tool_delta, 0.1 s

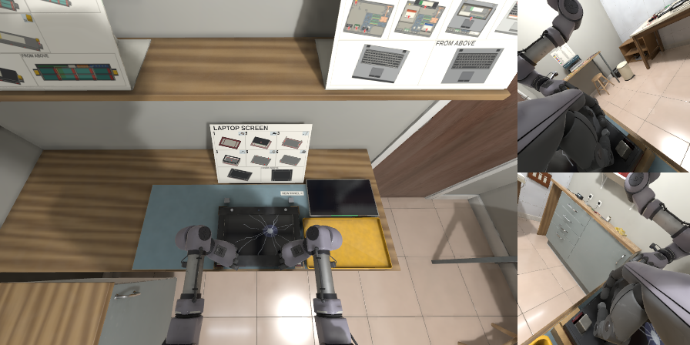R 116 882 28, -15 99 -8, -91 -17 -37, 5, tips 16 32 108, 22 61 109, 5 44 74, -11 40 66, -27 38 59. L -116 882 28, 15 99 -7, -91 17 37, 6, tips 15 -32 109, 22 -61 110, 5 -43 74, -11 -40 66, -27 -38 59. Base. Head 0 64. Camera 917, 0 90 43, 100 0 0

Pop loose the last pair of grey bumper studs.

R500500500500500500499t500497500i500495500m500500500r500500500l500500499 L500500500500500500496t500498500i499505500m500500500r500500500l500500499 B500500500
